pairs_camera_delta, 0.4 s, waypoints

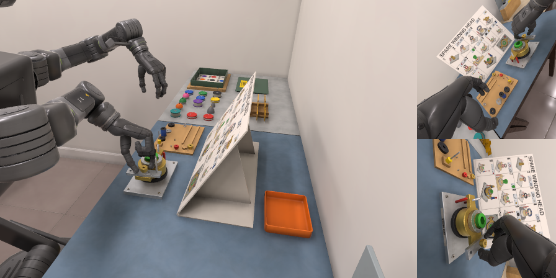R -174 72 767, 21 98 5, 89 -21 41, 14, tips 15 26 124, 15 67 125, 6 42 69, -10 40 63, -22 40 55. L -204 -170 1028, -3 87 50, -82 -31 48, 61, tips 15 -9 124, 24 -85 126, 6 -85 125, -10 -40 66, -21 -40 59. Base. Camera 533, 3 -87 -50

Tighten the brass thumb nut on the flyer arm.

R: position x=-1 y=+1 z=-1 rotation rx=+1.3 ry=-24.5 rz=-14.0 grip=+1 thumb thumb_x=+0 thumb_y=+0 thumb_z=+0 index index_x=+0 index_y=-1 index_z=+0 middle middle_x=+0 middle_y=+0 middle_z=+3 ring ring_x=+0 ring_y=+0 ring_z=+2 little little_x=+0 little_y=+0 little_z=+3 | L: position x=+0 y=+0 z=-1 rotation rx=+0.1 ry=+0.0 rz=+0.0 thumb thumb_x=+0 thumb_y=+0 thumb_z=+0 index index_x=+0 index_y=+0 index_z=+0 middle middle_x=+0 middle_y=+0 middle_z=+0 ring ring_x=+0 ring_y=+0 ring_z=-1 little little_x=-1 little_y=+0 little_z=-1
